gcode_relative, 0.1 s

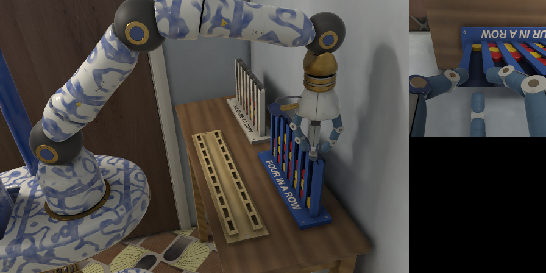R 606 -141 957, 1 0 -100, 50 87 0, 28, tips 0 -22 146, 18 9 146, -21 12 147. Base. Camera 287 -728 1425, 12 83 -54, 98 -20 -9

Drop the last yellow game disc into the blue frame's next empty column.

G91 G1 X-0.6 Y0.2 Z2.9 A0.0 B0.0 C0.0 S32.3
M100 (thumb) 0.0 -3.7 0.1
M100 (index) 2.5 2.2 0.0
M100 (middle) -1.8 0.6 0.0
